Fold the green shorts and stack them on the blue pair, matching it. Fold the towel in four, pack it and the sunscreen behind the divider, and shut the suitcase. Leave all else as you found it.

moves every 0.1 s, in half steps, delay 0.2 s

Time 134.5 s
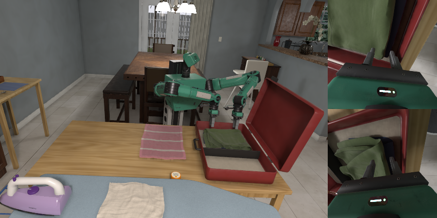C524 R602692607499597476502524597044e517614589 L648693606499597476502524597044e699613694

R497438497510494501500 L497454500508496499500
R497444495510494501500 L498450499508494499500e485476493
R498460493510492501500 L500452497508494499500e484474491
R498472490507492501500 L498458496508494499500
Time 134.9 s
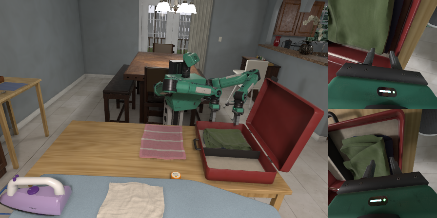C524 R602679608500598482498518598044e513610591 L648684607500598479501521598044e698610695

R497478485506492500500 L497464495508494499500
R495480481503492500500 L498472493508494499500
R495482478502494501500 L498476490506492500500
R495484475502494501500 L497480487503492500500
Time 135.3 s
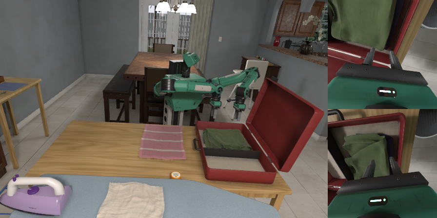C524 R602673605501599488492512599044e510610590 L648676606500599485496515599044e695605694

R493484471503492500500 L499480486502492501500
R491484467503492500500 L498480480503492500500
R492484462503494500500 L499482476503492500500
R491486458503492500500 L499484473503490500500
